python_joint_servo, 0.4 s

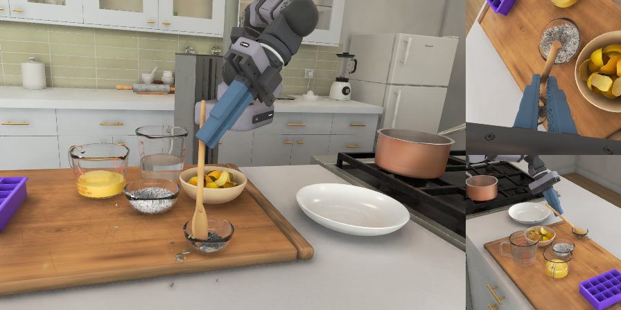R joints 52 54 47 -39 69 -30, 319 -591 165, -33 -54 -77, 8 80 -60, 10. Torso joints 847. Camera 629 -1089 303, -44 85 -27, 88 48 6
arm.servo_j([0.905, 0.934, 0.818, -0.687, 1.201, -0.516])
arm.gripper.move(0.010)
torso.move(0.847)

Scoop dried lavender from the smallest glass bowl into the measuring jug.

arm.servo_j([0.968, 0.946, 0.737, -0.476, 1.224, -0.494])
arm.gripper.move(0.000)
